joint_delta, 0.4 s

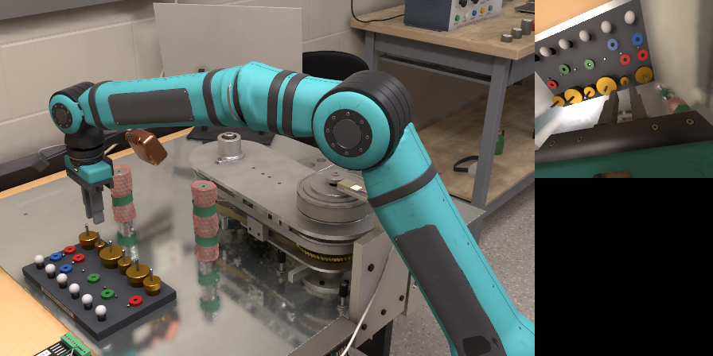R joints 43 29 74 0 77 112, 705 -592 115, 0 1 -100, 43 -90 -1, 20. Base. Camera 638 534 730, -22 -87 -45, -97 25 0

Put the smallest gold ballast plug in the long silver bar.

R500504514500483499500 B500500500
